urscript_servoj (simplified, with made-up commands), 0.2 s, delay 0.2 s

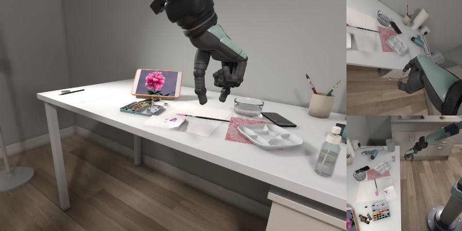R joints 6 23 30 104 -30 21 24, 548 186 917, 0 -1 -100, 95 32 0, 20, tips 15 23 124, 15 72 125, 6 44 74, -10 40 67, -21 39 60. Camera 390 -219 1019, 18 93 -33, 98 -17 4
servoj([0.1113, 0.3962, 0.5174, 1.8112, -0.5302, 0.3718, 0.4148])
rq_move(203)
set_thumb([0.015, 0.023, 0.124])
set_index([0.015, 0.072, 0.125])
set_middle([0.006, 0.044, 0.074])
set_ring([-0.010, 0.040, 0.067])
set_little([-0.021, 0.039, 0.060])

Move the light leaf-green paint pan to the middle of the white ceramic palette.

servoj([-0.0865, 0.4851, 0.5357, 1.7499, -0.6233, 0.3719, 0.4700])
rq_move(230)
set_thumb([0.015, 0.026, 0.123])
set_index([0.015, 0.066, 0.124])
set_middle([0.007, 0.044, 0.074])
set_ring([-0.010, 0.040, 0.066])
set_little([-0.021, 0.039, 0.059])
